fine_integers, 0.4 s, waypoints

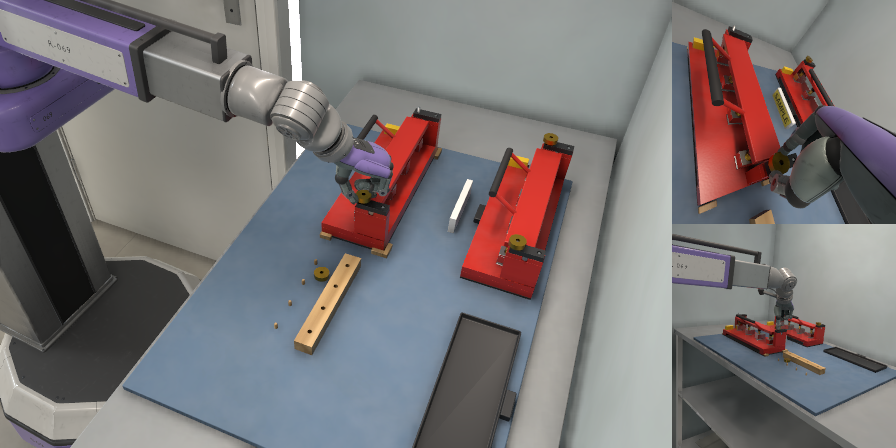R 709 96 128, -1 0 -100, 69 73 -1, 4, tips 13 30 121, 16 65 123, 6 34 82, -9 31 74, -18 31 66. Base. Camera 1026 -629 820, -33 64 -69, 89 46 0
70871,9632,12821,-11538,-29109,65,396,1315,3046,12098,1642,6469,12266,627,3415,8232,-868,3076,7423,-1756,3110,6613,0,0,0

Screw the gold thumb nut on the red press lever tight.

70755,9687,12823,-23361,-20963,-27,0,1949,4711,11488,1840,4427,11679,728,3199,7564,-855,2908,6804,-1615,3107,5937,2,-3,-2
